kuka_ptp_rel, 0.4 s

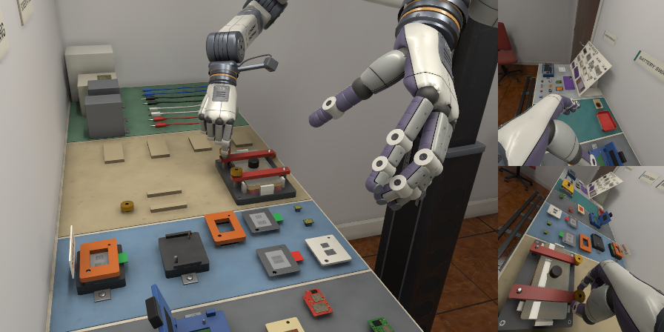R joints 19 43 -56 110 47 -48 -14, 392 -97 62, 0 -1 -100, 43 90 -1, 9, tips 15 31 124, 15 65 125, 7 45 63, -10 43 56, -22 42 51. L joints -20 64 8 138 14 -88 142, 447 428 306, 70 -12 -70, -3 -99 13, 96, tips 15 12 123, 21 -106 124, 4 -106 125, -13 -107 122, -28 -104 102. Torso joints 900. Base. Camera 674 750 480, -33 -83 -46, -93 36 3

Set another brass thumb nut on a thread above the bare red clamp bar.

R: PTP_REL {A1 -6.00, A2 -2.03, A3 4.62, A4 2.94, A5 -12.97, A6 -2.19, A7 14.66}
R: GRIP(0.0)
L: PTP_REL {A1 -0.18, A2 -0.02, A3 0.18, A4 0.08, A5 -0.01, A6 0.01, A7 0.00}
